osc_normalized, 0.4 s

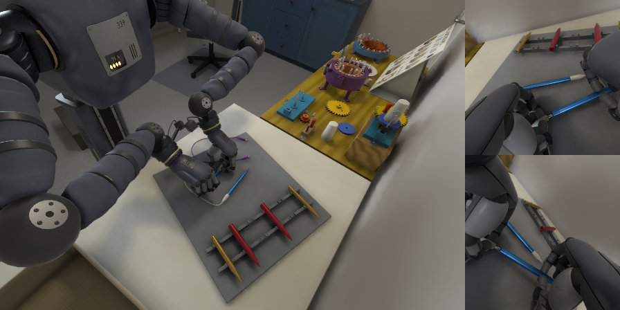R 424 -98 28, 31 -9 -95, 95 12 30, 0, tips 18 38 105, 19 55 107, 7 45 62, -10 43 56, -22 42 51. L 416 2 3, 2 -34 -94, -99 -12 3, 0, tips 19 -37 105, 19 -54 107, 7 -45 62, -10 -43 56, -22 -42 51. Base. Camera 607 -390 603, -24 60 -76, 89 44 7

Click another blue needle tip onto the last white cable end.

[-0.006, 0.023, -0.001, 0.000, 0.000, 0.000, 1.00, 0.000, 0.000, 0.000, 0.000, 0.000, 0.000, 0.000, 0.000, 0.000, 0.000, 0.000, 0.000, 0.000, 0.000, 0.000, 0.000, 0.000, 0.000, 0.000, 0.000, 0.000, 0.99, 0.000, 0.000, 0.000, 0.000, 0.000, 0.000, 0.000, 0.000, 0.000, 0.000, 0.000, 0.000, 0.000, 0.000, 0.000, 0.000, 0.000, 0.000]
